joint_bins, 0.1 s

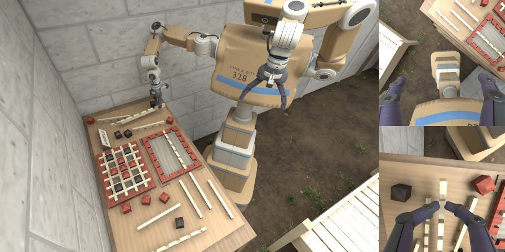R joints 80 108 -109 122 -64 -12 49, 132 -529 894, 0 0 -100, 61 79 0, 5, tips 0 -11 145, 0 11 145. L joints 156 -8 -126 81 -52 71 -88, 342 51 1270, 0 0 -100, 0 -100 0, 126, tips 0 75 146, 0 -74 147. Torso joints 576. Base. Camera 952 -1 1718, -64 -24 -73, -37 93 1

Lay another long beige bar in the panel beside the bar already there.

128 123 134 130 122 130 122 0 128 128 128 128 128 128 128 128 128 128 128 128 128 255 128 128 128 128 128 128 128 128 128 128
